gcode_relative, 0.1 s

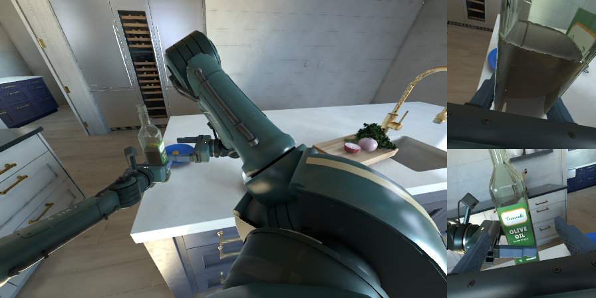R 474 -342 188, 83 55 -3, 55 -83 1, 99. L 538 -303 121, 55 -78 -30, -82 -58 0, 62. Camera 81 -73 473, 48 -69 -54, -82 -57 0

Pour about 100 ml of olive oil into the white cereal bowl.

T1 G91 G1 X13.1 Y9.6 Z0.8
T2 G91 G1 X0.0 Y0.0 Z0.0 A0.0 B0.0 C0.0 S51.6
